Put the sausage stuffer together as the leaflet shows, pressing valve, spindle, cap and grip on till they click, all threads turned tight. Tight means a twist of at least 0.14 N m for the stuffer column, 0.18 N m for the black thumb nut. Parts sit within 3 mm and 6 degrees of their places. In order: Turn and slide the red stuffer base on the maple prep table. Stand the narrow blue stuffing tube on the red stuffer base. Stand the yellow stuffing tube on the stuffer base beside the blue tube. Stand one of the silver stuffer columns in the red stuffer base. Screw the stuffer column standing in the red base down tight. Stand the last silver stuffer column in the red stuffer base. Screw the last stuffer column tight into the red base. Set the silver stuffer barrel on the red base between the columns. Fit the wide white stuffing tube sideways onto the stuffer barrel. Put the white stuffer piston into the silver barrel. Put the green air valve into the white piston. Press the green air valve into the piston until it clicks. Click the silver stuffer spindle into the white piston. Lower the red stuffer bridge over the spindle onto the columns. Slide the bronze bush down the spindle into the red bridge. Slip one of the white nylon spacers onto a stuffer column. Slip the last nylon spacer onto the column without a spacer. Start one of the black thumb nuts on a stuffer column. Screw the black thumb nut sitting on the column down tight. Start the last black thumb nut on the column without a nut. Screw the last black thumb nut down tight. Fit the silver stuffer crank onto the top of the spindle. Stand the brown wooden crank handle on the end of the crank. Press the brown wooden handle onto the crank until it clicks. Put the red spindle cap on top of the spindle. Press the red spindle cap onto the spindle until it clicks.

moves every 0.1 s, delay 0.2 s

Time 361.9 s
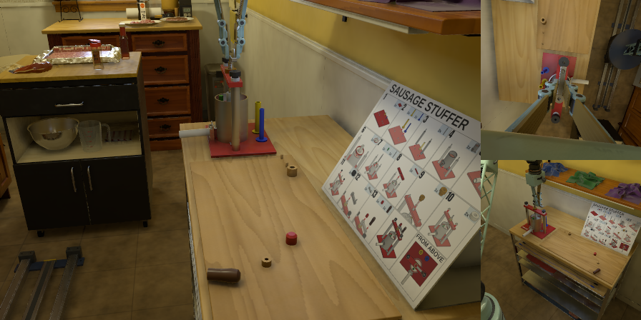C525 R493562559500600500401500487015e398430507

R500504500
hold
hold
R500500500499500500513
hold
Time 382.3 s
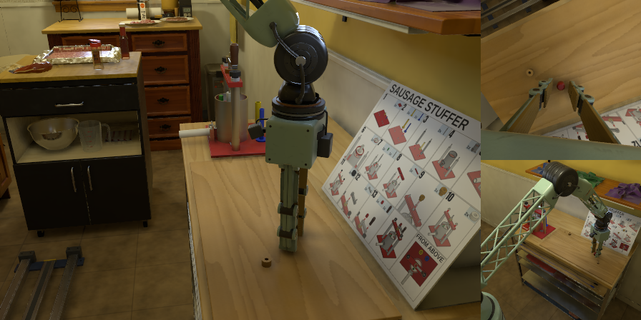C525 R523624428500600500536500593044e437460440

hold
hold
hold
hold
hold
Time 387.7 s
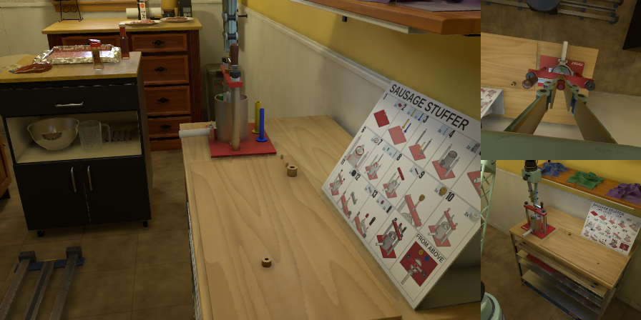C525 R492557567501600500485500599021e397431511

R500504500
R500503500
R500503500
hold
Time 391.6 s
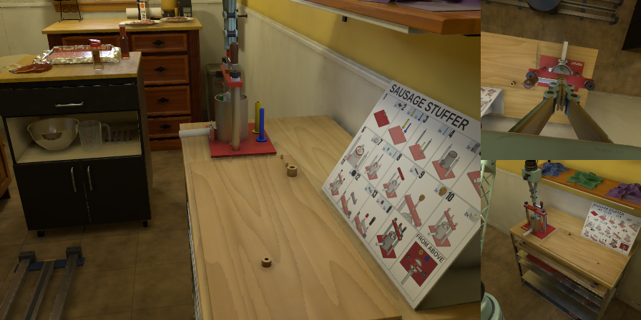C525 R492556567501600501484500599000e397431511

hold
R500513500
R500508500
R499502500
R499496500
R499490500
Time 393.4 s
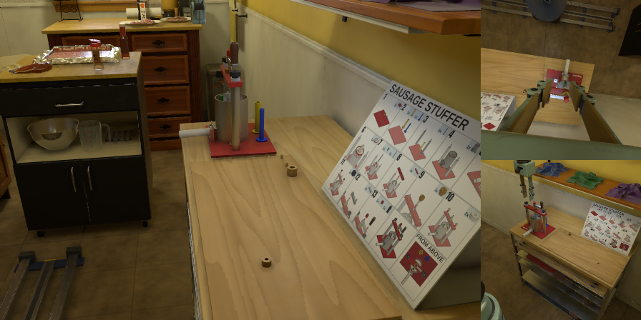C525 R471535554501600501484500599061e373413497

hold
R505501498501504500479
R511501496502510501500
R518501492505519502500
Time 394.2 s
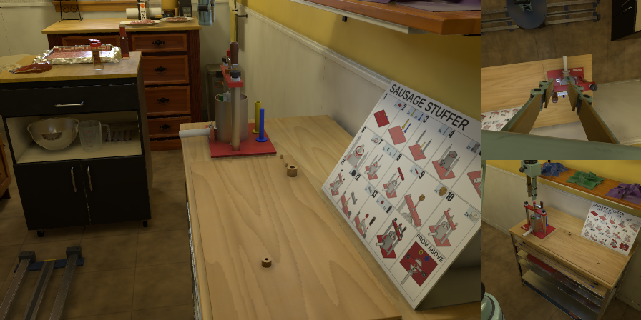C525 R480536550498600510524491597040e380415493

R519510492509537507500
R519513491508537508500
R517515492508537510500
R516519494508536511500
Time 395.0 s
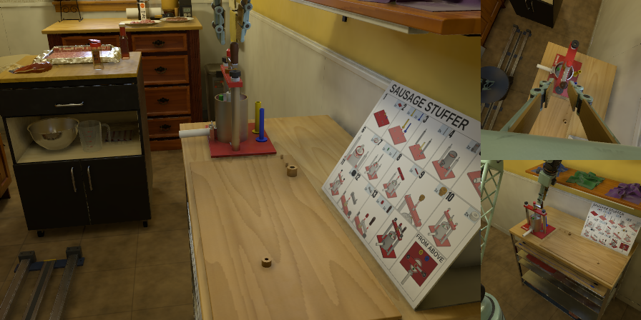C525 R495550545494593537598498520040e396422484

R500513505501504501485
R499507504
R499502501
hold
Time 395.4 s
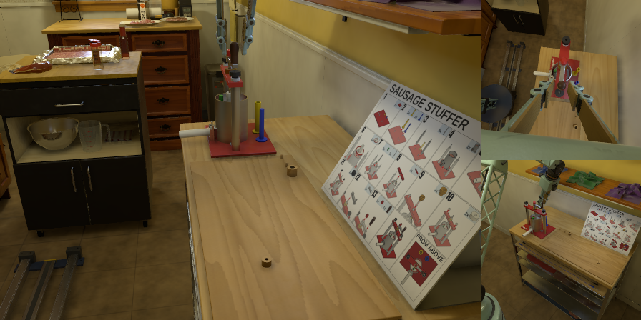C525 R495555546494592539599501513032e398424484

R499500500500499499511
hold
R500500500500500500500
hold
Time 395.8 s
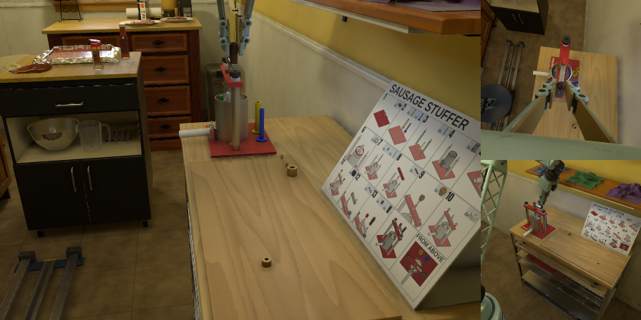C525 R495555546495592539599499514035e398424484

hold
hold
R500493498
R500485496
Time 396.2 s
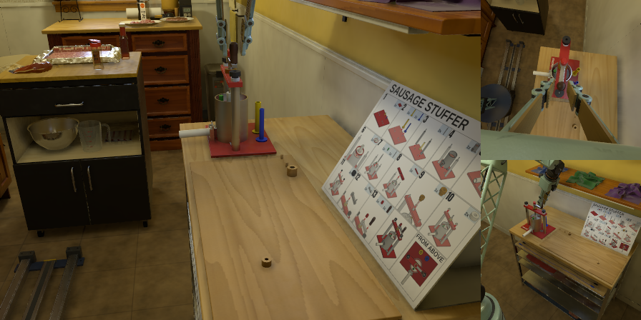C525 R495555546495592539599500514036e398424484

R496474491
R490468488500500500524
R478463483
R468464480
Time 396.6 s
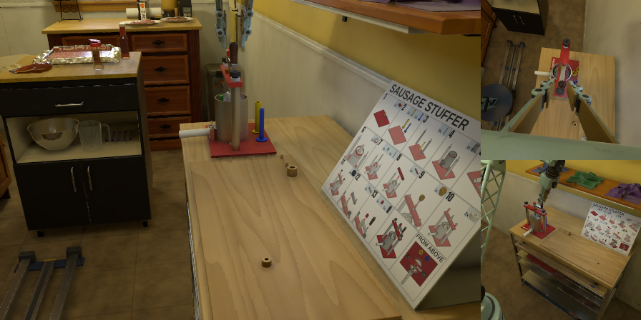C525 R492543542495592539599499513036e393420481

R462468479
R462473480
R469481485
R479488490
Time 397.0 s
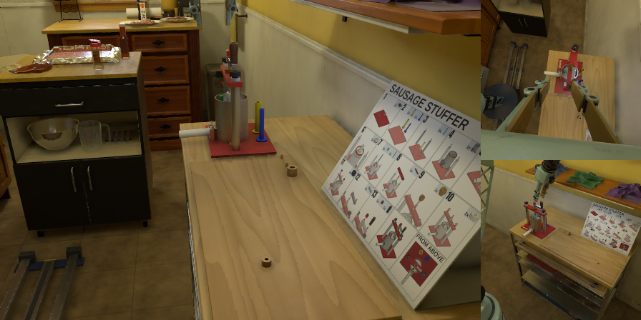C525 R478532535497592539599498513060e375409475

R490495496
R497499498
hold
hold
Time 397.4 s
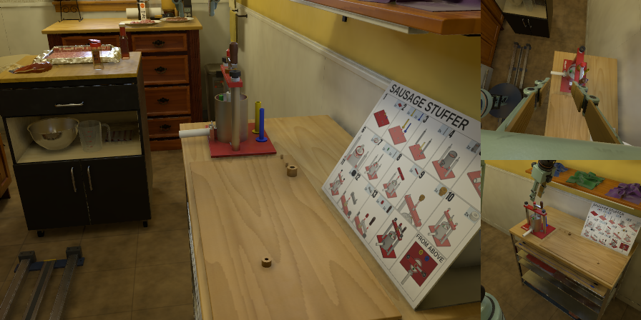C525 R472528532496592539599499513060e369407473

hold
hold
hold
hold
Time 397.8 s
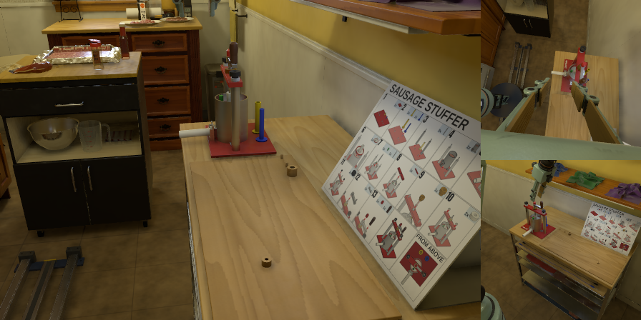C525 R473528532495592539599500514060e370407473

hold
hold
hold
hold
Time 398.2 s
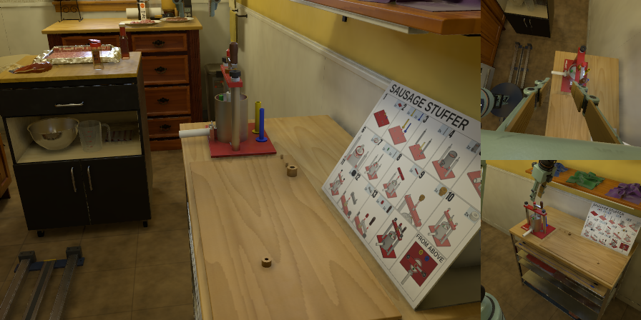C525 R473528532495592539599500514060e370407473

hold
hold
hold
hold
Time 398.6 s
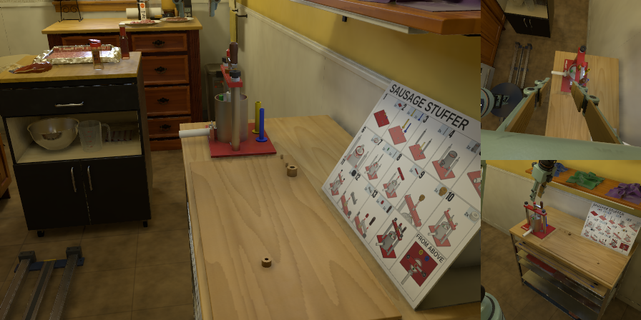C525 R473528532495592539599500514060e370407473

done
